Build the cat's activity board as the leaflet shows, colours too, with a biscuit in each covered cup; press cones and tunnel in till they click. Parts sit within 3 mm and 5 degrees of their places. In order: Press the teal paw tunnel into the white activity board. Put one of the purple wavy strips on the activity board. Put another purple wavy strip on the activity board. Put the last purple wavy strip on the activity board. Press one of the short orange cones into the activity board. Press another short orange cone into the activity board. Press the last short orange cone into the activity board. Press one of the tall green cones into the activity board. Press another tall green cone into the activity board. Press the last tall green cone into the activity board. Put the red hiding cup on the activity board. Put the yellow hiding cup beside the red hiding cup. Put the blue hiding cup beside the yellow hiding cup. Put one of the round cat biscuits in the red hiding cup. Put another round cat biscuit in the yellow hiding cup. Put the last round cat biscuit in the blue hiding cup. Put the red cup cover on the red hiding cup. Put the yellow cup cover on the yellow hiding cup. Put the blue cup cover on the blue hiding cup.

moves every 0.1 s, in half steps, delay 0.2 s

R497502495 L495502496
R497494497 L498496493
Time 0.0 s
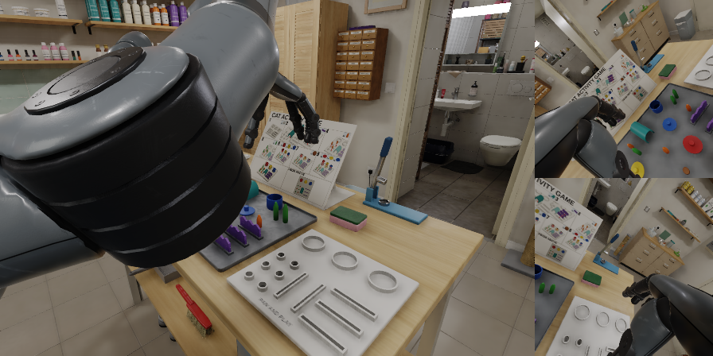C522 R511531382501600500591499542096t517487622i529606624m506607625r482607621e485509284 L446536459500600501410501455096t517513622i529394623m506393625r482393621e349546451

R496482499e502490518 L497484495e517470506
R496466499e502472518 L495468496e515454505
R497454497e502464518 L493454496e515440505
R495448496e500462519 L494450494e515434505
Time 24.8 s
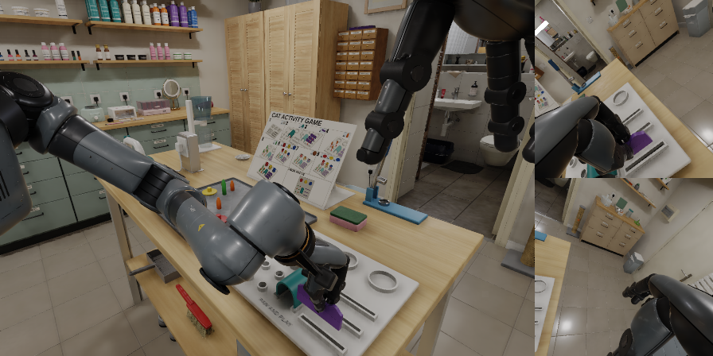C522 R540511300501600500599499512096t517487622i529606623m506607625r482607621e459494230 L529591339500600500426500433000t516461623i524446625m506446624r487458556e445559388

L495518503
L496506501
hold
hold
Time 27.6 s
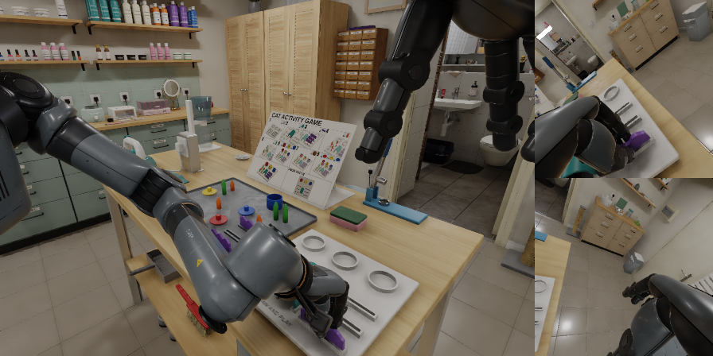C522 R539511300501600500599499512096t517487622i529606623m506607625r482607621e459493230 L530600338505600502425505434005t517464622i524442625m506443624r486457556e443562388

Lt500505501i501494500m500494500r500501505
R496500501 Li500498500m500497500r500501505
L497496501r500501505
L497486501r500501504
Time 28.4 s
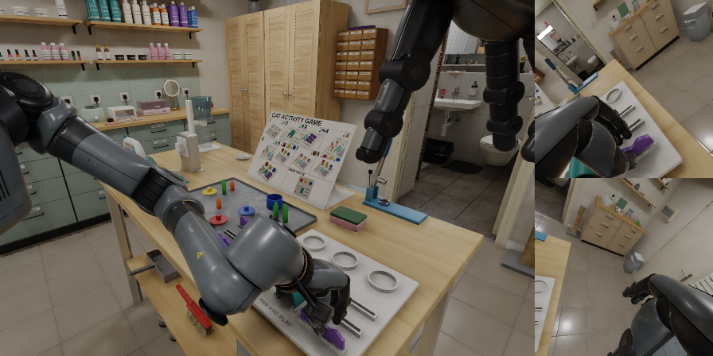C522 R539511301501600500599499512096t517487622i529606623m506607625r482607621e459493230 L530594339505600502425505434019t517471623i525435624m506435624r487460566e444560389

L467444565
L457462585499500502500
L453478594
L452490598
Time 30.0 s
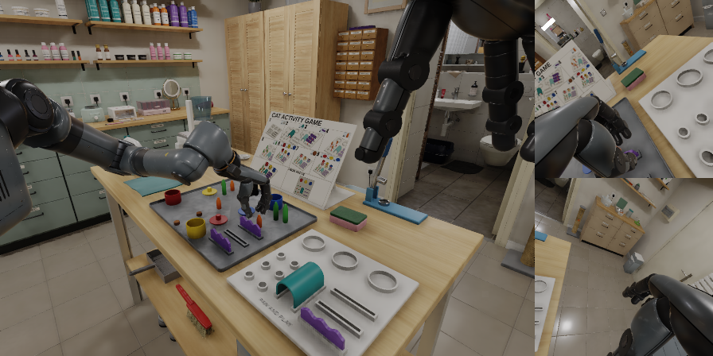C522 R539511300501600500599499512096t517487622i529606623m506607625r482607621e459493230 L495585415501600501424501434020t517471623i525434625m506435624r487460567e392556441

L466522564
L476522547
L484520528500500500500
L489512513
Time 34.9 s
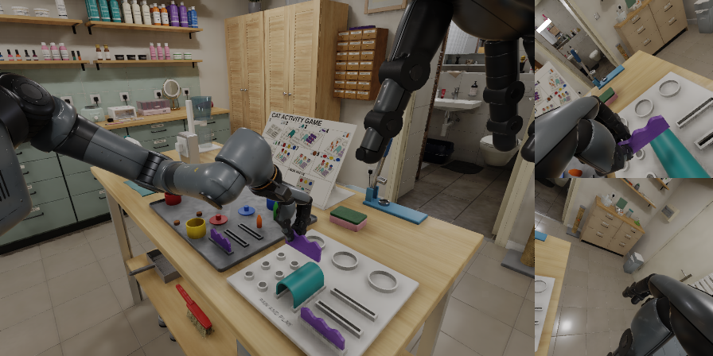C522 R539511300501600500599499512096t517487622i529606623m506607625r482607621e459493230 L522581373499600500426500433000t516461622i524445624m506446624r486458557e435560412

L541532423
L527546446
L512556470
L501550492
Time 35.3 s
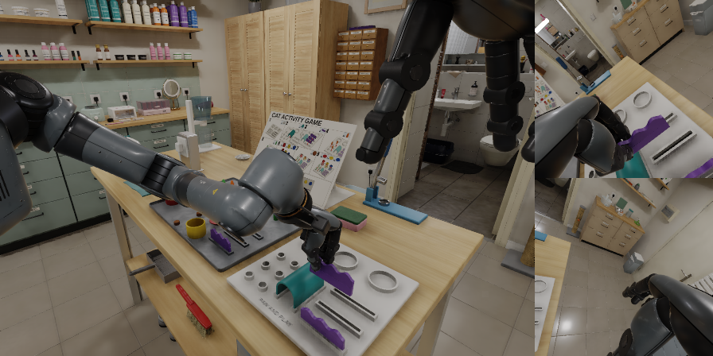C522 R539511300501600500599499512096t517487622i529606623m506607625r482607621e459493230 L532586355499600500426499433000t516461622i524445624m506446624r486458556e443558398

L496536501
L495520503
hold
hold
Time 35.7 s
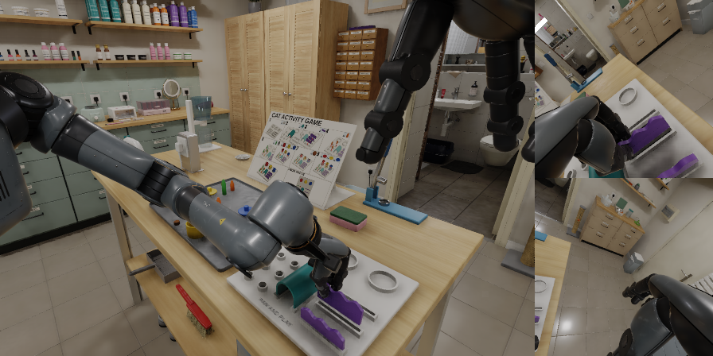C522 R539511301501600500599499512096t517487622i529606623m506607625r482607621e459493230 L533595353500600500426499433000t516461622i524445624m506446624r486458556e442560396

L496500499
hold
L496502499506500500500
L496502499510502501500
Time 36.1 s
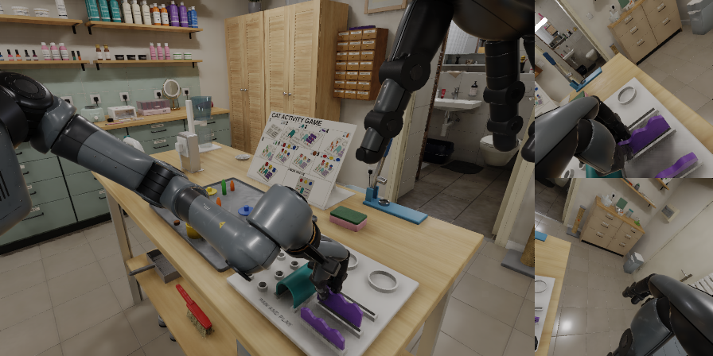C522 R539511300501600500599499512096t517487622i529606623m506607625r482607621e459493230 L533596353500600500426500433000t516461622i524445624m506446624r486458556e442560396

L497502497512504502500e524478481
L497504497510502501500t507465481i498522489r500499500
L498506499506500500500
L499508502
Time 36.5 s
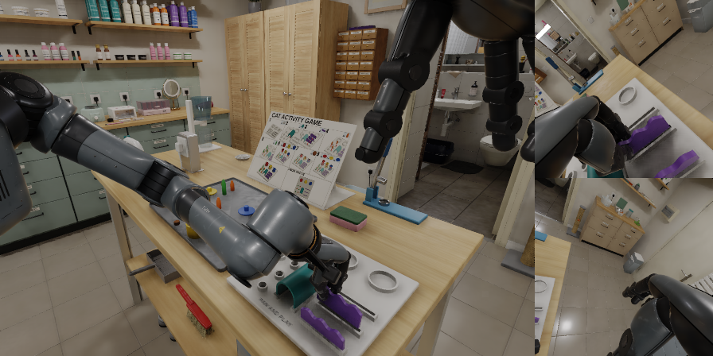C522 R539511300501600500599499512096t517487622i529606623m506607625r482607621e459494230 L533596353499600507425504434000t516461622i524445624m506446624r486458556e444559395

L499508502
L498508499
L497508497498500499500
L494508498495500496500
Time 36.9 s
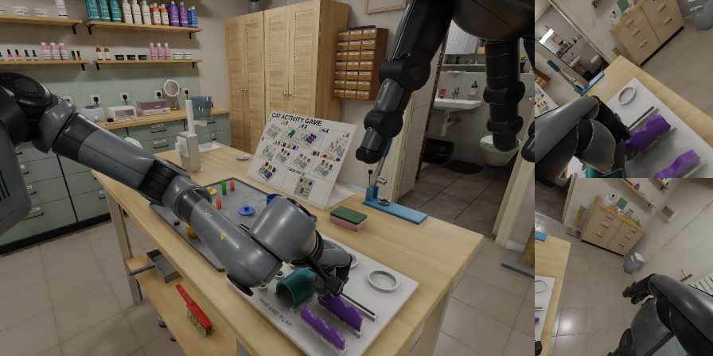C522 R539511300501600500599499512096t517487622i529606623m506607625r482607621e459494230 L534598353499600509425505434000t517461622i524446624m506446624r486457556e444559395

L493508502494500494500
L493508502492500493500
L494506500
hold
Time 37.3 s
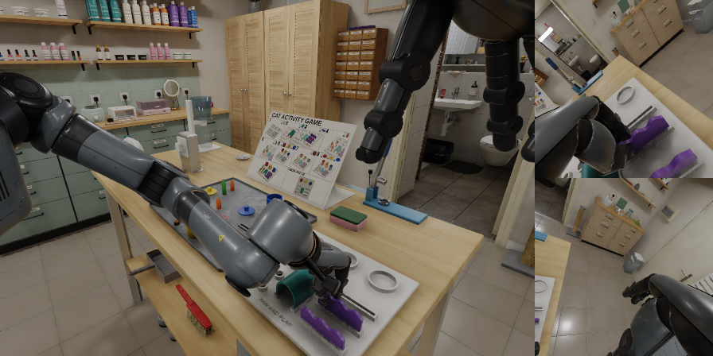C522 R539511301501600500599499512096t517487622i529606623m506607625r482607621e459494230 L534599353502600505425505434000t517461622i524445624m506446624r486457556e442561397

hold
L496508499
L496512501t504473488i499517492m500515492
Lt501490497i500506498m500505498
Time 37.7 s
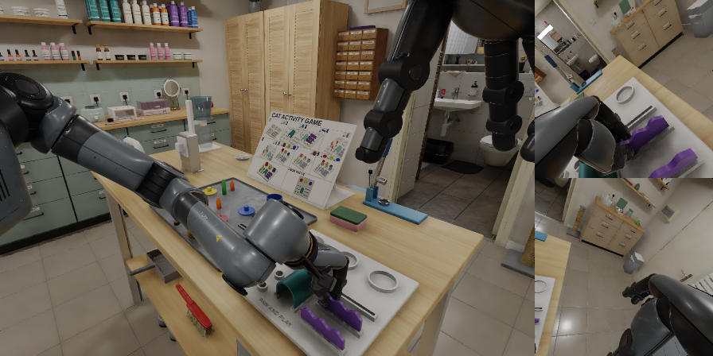C522 R539511301501600500599499512096t517487622i529606623m506607625r482607621e459494230 L534600353503600503425505434000t517461622i524445624m506446624r486457556e441561397

L494504498t500501500i500499500m500499500
Lt500501500i500499500
Lt500502500i500498500m500498500
Lt500502500i500498500
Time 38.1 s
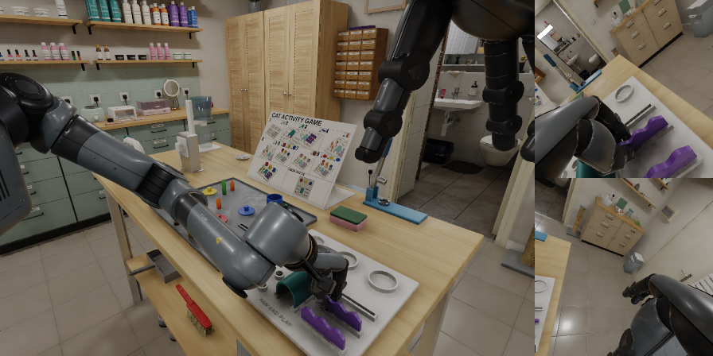C522 R539511301501600500599499512096t517487622i529606623m506607625r482607621e459494230 L533601353503600503425505434002t517463623i524444625m506444625r486457556e441561397

Lt500505500i501494500m500494500r500501502
Lt500506500i501493499m500492499r500501505
Lt500504501i501495500m500494500r500501505
Lt500502501r500501505
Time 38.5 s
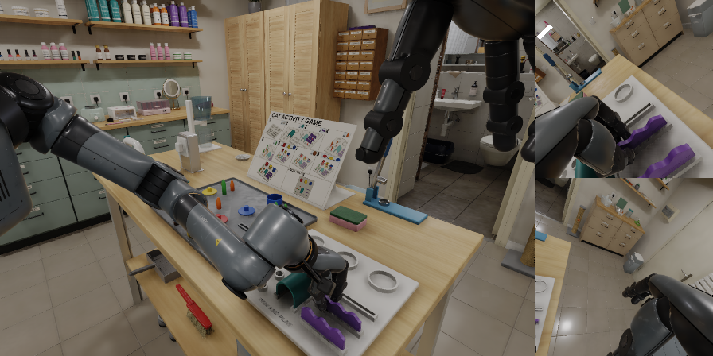C522 R539511300501600500599499512096t517487622i529606623m506607625r482607621e459494230 L533601353503600503425505434010t516467623i525440625m506440625r486457557e441561397

L497496501r500501505
R496500501 L497486501r500501504
L495474503r500501503
L492456506t500501500
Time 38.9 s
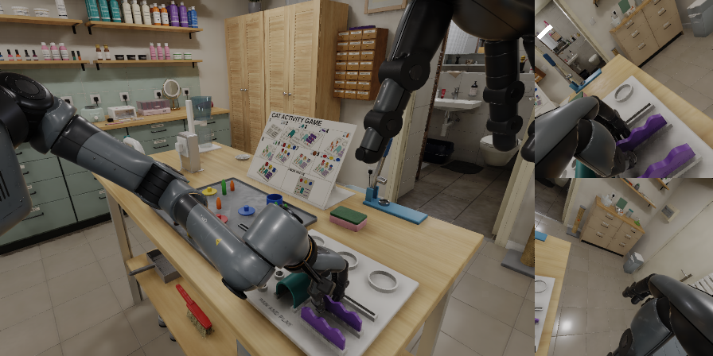C522 R539511300501600500599499512096t517487622i529606623m506607625r482607621e459494230 L533601353503600503425505434017t516470624i525436625m506436625r487459564e441561397

R496500499 L483444511501500503500t500502500i500498500m500499500
L462446531505500504500e505482523
L440456552504500506500
L428470564504500508500
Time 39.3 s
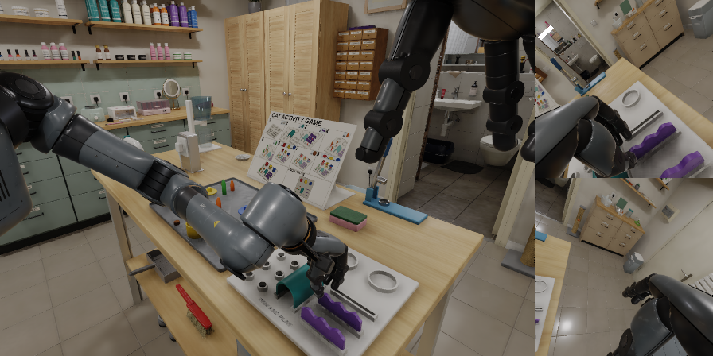C522 R540511300501600500599499512096t517487622i529606623m506607625r482607621e459493230 L531590355502600504425504434019t516471624i525435625m506435625r487460566e441559401

R494500500 L424480569506500508500
L424490569506500506500
L424496569506500506500
L424500569506500508500e455498552
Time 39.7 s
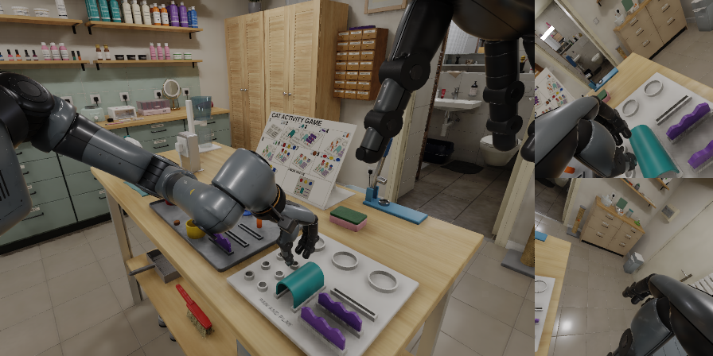C522 R539511301501600500599499512096t517487622i529606623m506607625r482607621e459493230 L516584370498600507425503434021t516472624i525434625m506435625r487460566e431562415

L422504569506500508500e453494552
L422506569506498508500e447492550
L421510570506498508500
L424514569504500508500
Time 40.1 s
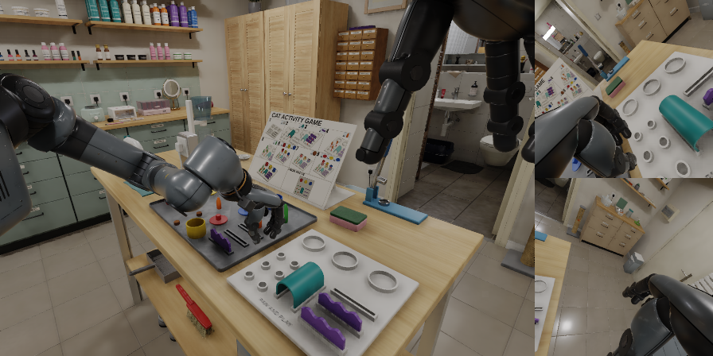C522 R539511300501600500599499512096t517487622i529606623m506607625r482607621e459494230 L499584385494599511425502434021t516472624i525434625m506435625r487460566e416562428

L425516565504500508500
L434518558506500506500
L446518547504498506500
L462520531503498503500
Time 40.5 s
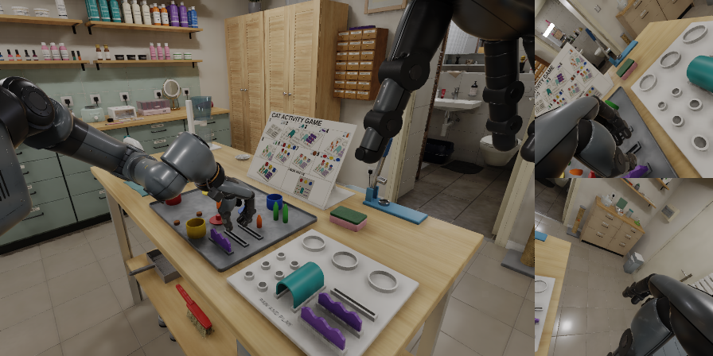C522 R539511300501600500599499512096t517487622i529606623m506607625r482607621e459494230 L483586400489598513425500434021t516472624i525434625m506435625r487460566e398559438

L476520519503500503500
L489512509
hold
hold
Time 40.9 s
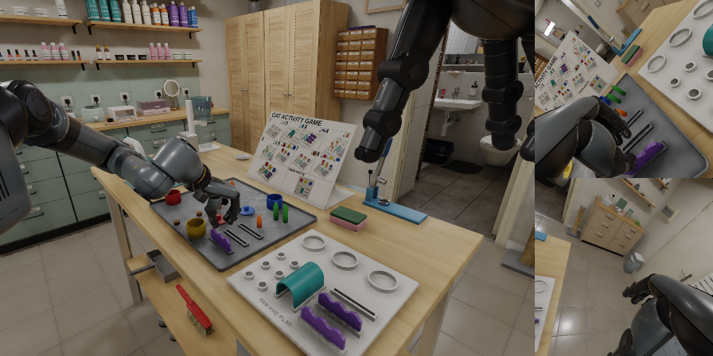C522 R539511300501600500599499512096t517487622i529606623m506607625r482607621e459494230 L477590407486598516425500434021t516472624i525434625m506435625r487460566e391557441

hold
L496514499
L496528499
L496544499e515508492
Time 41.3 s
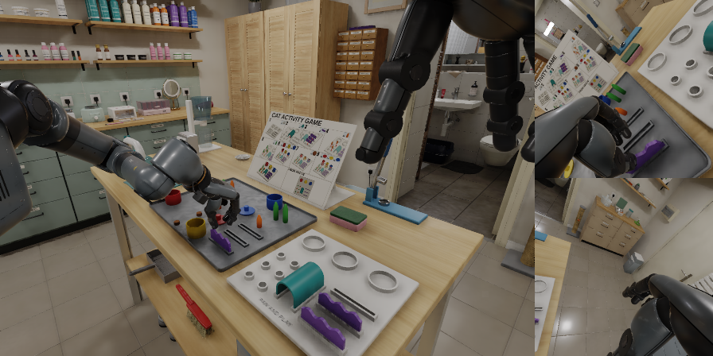C522 R539511300501600500599499512096t517487622i529606623m506607625r482607621e459494230 L477591407486598516425500434021t516472624i525434625m506435625r487460566e391557441

L496554499e516510491
L496548499e516514491
L496534499498498499500
L496518499
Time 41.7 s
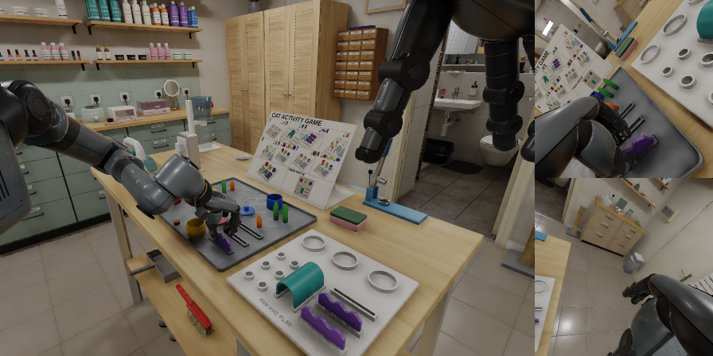C522 R539511300501600500599499512096t517487622i529606623m506607625r482607621e459494230 L477601407486598516425500434021t516472624i525434625m506435625r487460566e389558440

hold
hold
Lt501497500i500503500m500503500
Lt501494500i499505500m500505500
Li499505500m500505500
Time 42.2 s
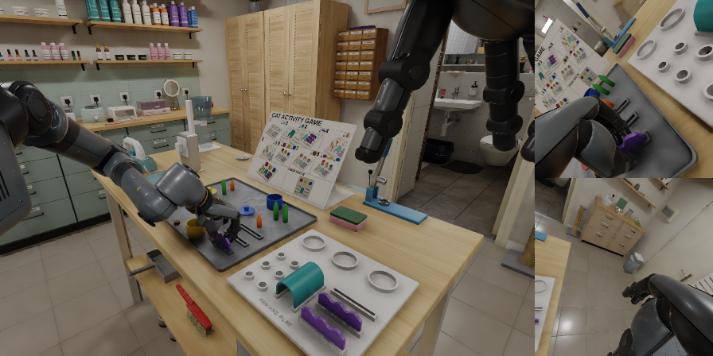C522 R539511300501600500599499512096t517487622i529606623m506607625r482607621e459494230 L477603407486598515426500433020t516471624i525435625m506435625r487460566e389559440

Lt500495500i499506500m500505500
Lt500496500i499506500m500505500
Lt500496500i499506500m500505500
Lt500496500i499506500m500506500
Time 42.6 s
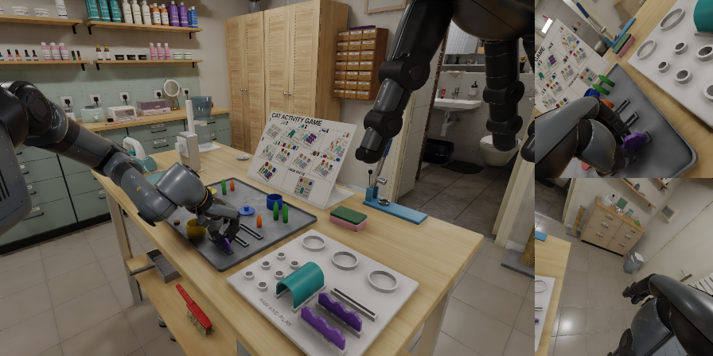C522 R539511300501600500599499512096t517487622i529606623m506607625r482607621e459494230 L477603407486598515426500433007t517465624i525442625m506442625r487460566e389559440

Lt499500500i500502500m500506500
Lt501485494i499509496m500507496r500500499
Lt504469485i499516492m500513491r500500497
L496500501t507457475i498521489m500518487
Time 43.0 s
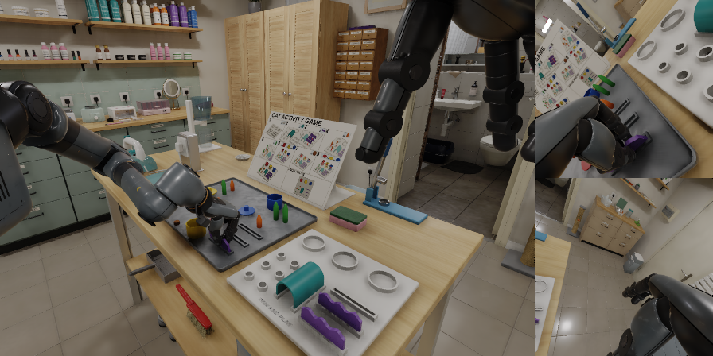C522 R539511300501600500599499512096t517487622i529606623m506607625r482607621e459494230 L477603407486598515426500433002t517465624i524445625m506446625r487460566e389559440

L496488501t507460477r500500497
L498474499i498522489r500500497
L507460492t507462478
L520450484r500500497
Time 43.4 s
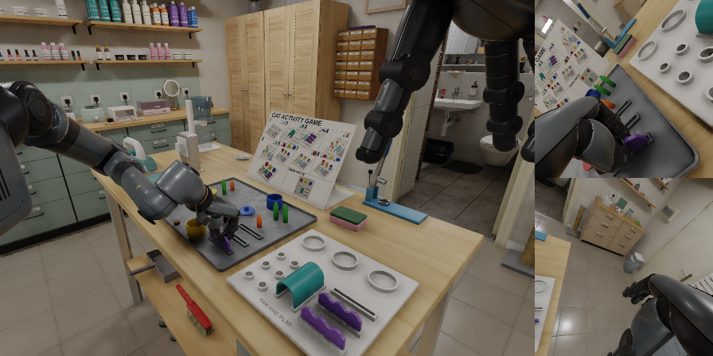C522 R539511301501600500599499512096t517487622i529606623m506607625r482607621e459494230 L477600407486598515426500433000t516461623i524445625m506445624r487460562e389558440

L540450469
L562454455r500499497
L573464447
L574472443e617498447
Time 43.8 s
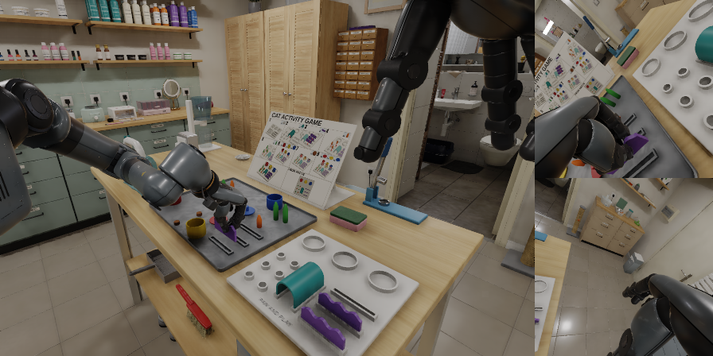C522 R539511301501600500599499512096t517487622i529606623m506607625r482607621e459494230 L486589400486598515426500433000t516461623i524445625m506445624r487459559e402561435

L576476443r500499498
L576480443501500498500
L574484443
L577486442
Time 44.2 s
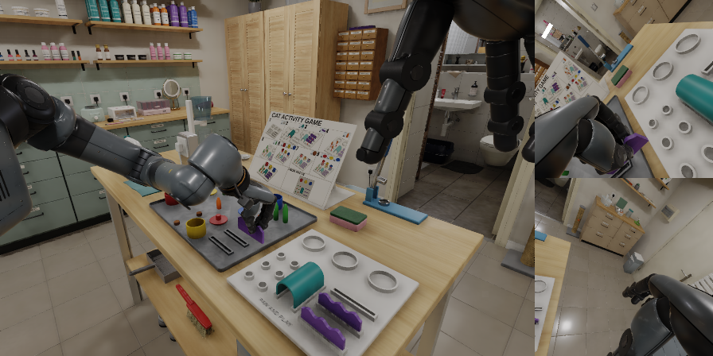C522 R539511300501600500599499512096t517487622i529606623m506607625r482607621e459494230 L503583388485598515426499433000t516461623i524445625m506445624r487458557e423561424

L577490442
L577494442
L576498443
L576502443
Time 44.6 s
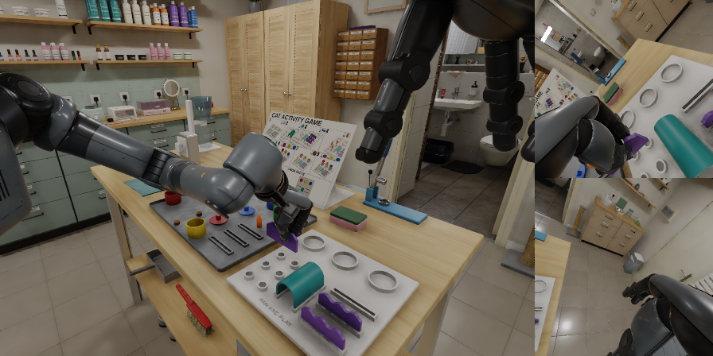C522 R539511300501600500599499512096t517487622i529606623m506607625r482607621e459494230 L521581375485598516426499433000t516461623i524445625m506445624r486458556e439556410

L577506442e564450412
L576512443e557444405
L571522446
L564536448499500497500e540442383
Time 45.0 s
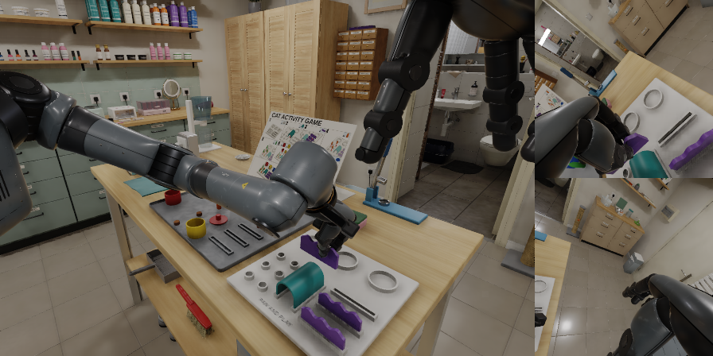C522 R539511300501600500599499512096t517487622i529606623m506607625r482607621e459494230 L538581362485598516426499433000t516461623i524445625m506445624r487458556e451548393

L539548465e525456403
L517552487499500497500e510476421
L500548500t508462478m500519488r500499500e501490441
R494498504 L490538505
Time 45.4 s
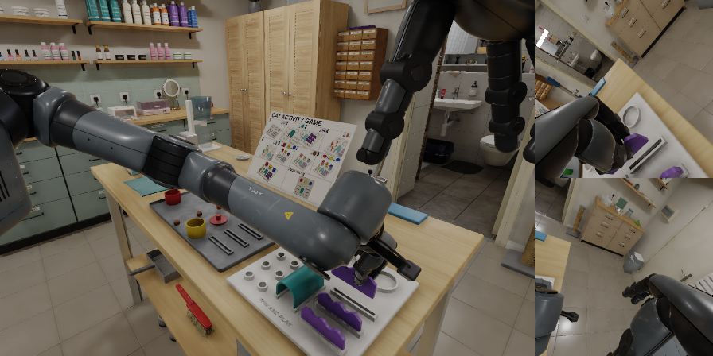C522 R540511300501600500599499512096t517487622i529606623m506607625r482607621e459494230 L550590353485598516426499433000t516461623i524445625m506445624r486458556e456541377

L485522506
hold
R497502497 L487502500
L487502500
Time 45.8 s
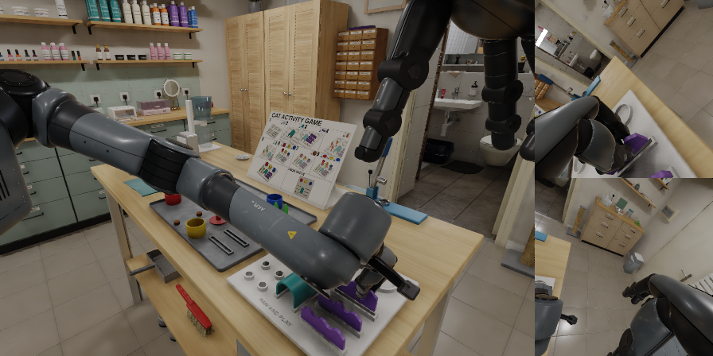C522 R539511301501600500599499512096t517487622i529606623m506607625r482607621e459493230 L550595353486598515426500433000t516461623i524445625m506445624r486457556e455542376

L487502502
L487502502504502501500
L486504497505502504500
L483502494507504504500
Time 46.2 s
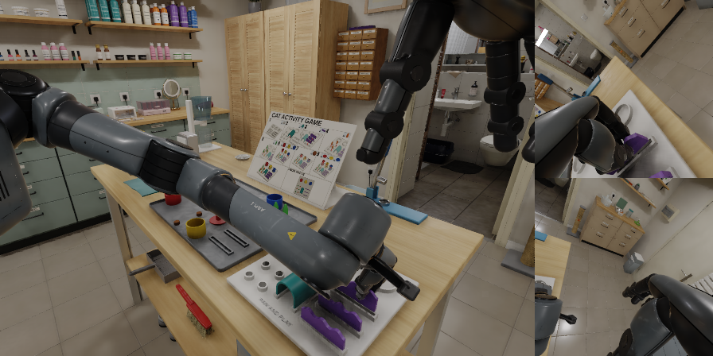C522 R539511300501600500599499512096t517487622i529606623m506607625r482607621e459494230 L550596353485598517426500433000t516461623i524445625m506445624r486457556e455542376

L482502496507504504500
L483506501e503478454
L484508503e502480463
L485506508e502484456
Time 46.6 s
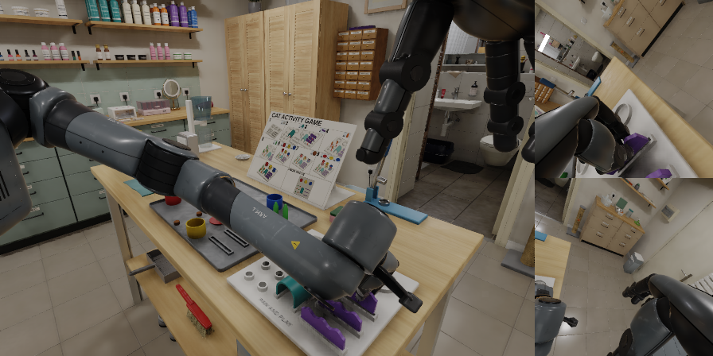C522 R539511300501600500599499512096t517487622i529606623m506607625r482607621e459493230 L550597352483596521425501434000t516461623i524445625m506445624r486457556e455540372

L484508505e502486452
L484508499498502499500e498492461
L484502499495502496500e499502478
L482502502492500493500
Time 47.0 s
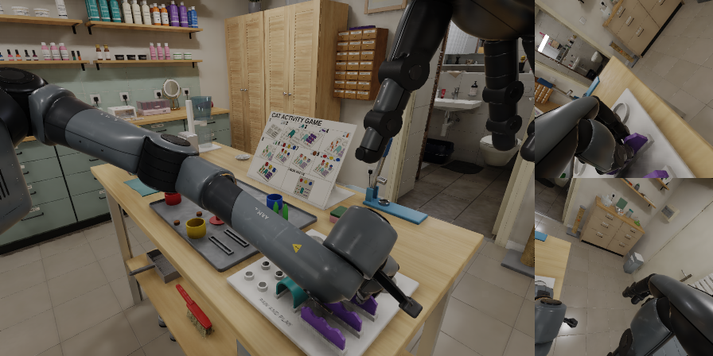C522 R539511300501600500599499512096t517487622i529606623m506607625r482607621e459493230 L551598353484596521425502434000t516461623i524445625m506445624r486457556e456539372

L482504502492500493500t509463479i498523488
L485502501
hold
hold
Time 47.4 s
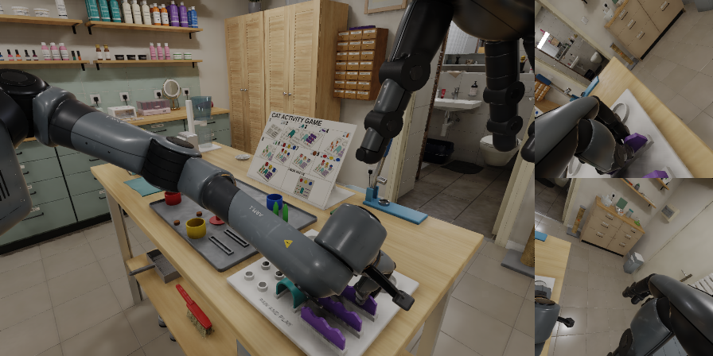C522 R539511301501600500599499512096t517487622i529606623m506607625r482607621e459493230 L550599354488598516425502434000t517461623i524445625m506445624r486457556e455542378

hold
hold
L485500499
L486500497
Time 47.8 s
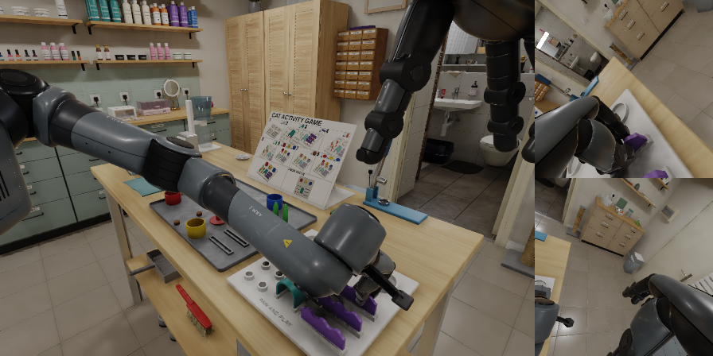C522 R540511300501600500599499512096t517487622i529606623m506607625r482607621e459493230 L550599353488598516425502434000t517461623i524445625m506445624r486457556e455542378

hold
hold
L486504497
L485510499t506471486i499518492m500515492
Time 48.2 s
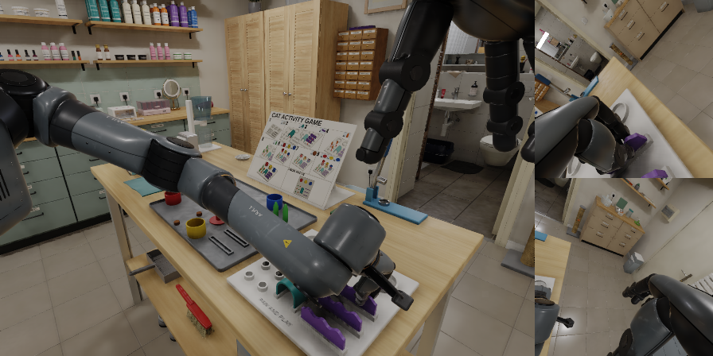C522 R540511300501600500599499512096t517487622i529606623m506607625r482607621e459493230 L550599353488598516425502434000t517461623i524445625m506445624r486457556e455542378

Lt502490497i499506498m500505498
Lt500501500i500499500m500499500
Lt500501500i500499500
Lt500502499i500498499m500499499
